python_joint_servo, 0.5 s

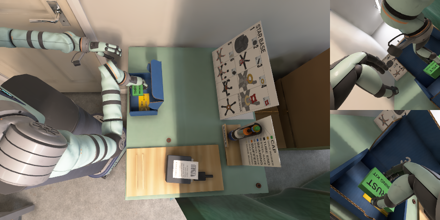R joints 10 14 -35 97 22 -122 131, 387 -193 99, -1 0 -100, 57 -82 -1, 48, tips 13 10 105, 18 69 106, 3 70 106. L joints 27 27 -56 91 68 -6 -28, 428 -52 194, 34 -58 -74, -39 63 -67, 43, tips 12 -11 104, 18 -67 106, 4 -67 105. Torso joints 423. Base. Camera 130 -450 930, 26 9 -96, 53 -85 7
right.servo_j([0.182, 0.242, -0.603, 1.701, 0.386, -2.126, 2.279])
right.gripper.move(0.048)
right.move_thumb(0.013, 0.010, 0.105)
right.move_index(0.018, 0.069, 0.106)
right.move_middle(0.003, 0.070, 0.106)
left.servo_j([0.465, 0.464, -0.976, 1.588, 1.182, -0.110, -0.491])
left.gripper.move(0.043)
left.move_thumb(0.012, -0.011, 0.104)
left.move_index(0.018, -0.067, 0.106)
left.move_middle(0.004, -0.067, 0.105)
torso.move(0.423)
base.move(0.000, 0.000, 0.000)

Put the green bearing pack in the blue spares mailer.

right.servo_j([0.301, 0.277, -0.698, 1.403, 0.344, -1.841, 2.289])
right.gripper.move(0.033)
right.move_thumb(0.014, 0.022, 0.103)
right.move_index(0.018, 0.061, 0.105)
right.move_middle(0.004, 0.065, 0.105)
left.servo_j([0.461, 0.464, -0.970, 1.594, 1.180, -0.117, -0.489])
left.move_thumb(0.012, -0.011, 0.105)
left.move_index(0.018, -0.067, 0.105)
torso.move(0.422)
